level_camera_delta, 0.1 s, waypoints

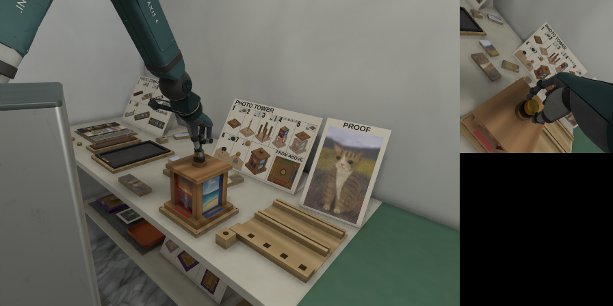R -73 326 774, 0 100 -2, 53 2 85, 8, tips -2 30 124, 32 62 125, 7 44 70. Base. Camera 535, 2 39 92, 100 -5 0

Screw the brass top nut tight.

R500500501500500500492t512509500i492489498m500500499
